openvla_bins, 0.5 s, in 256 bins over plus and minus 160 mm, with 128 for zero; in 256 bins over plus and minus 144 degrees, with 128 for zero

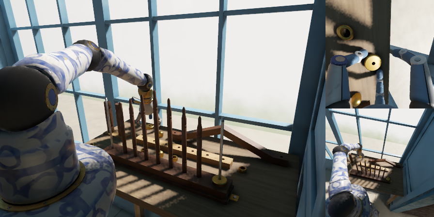R -65 72 1129, 6 74 66, 87 -36 33, 65, tips 0 -40 147, 35 21 147, -35 20 147. Base. Camera 473, -4 -94 -34

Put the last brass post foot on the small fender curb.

128 129 128 128 128 128 98 128 142 128 138 134 128 139 122 128 128 128 128
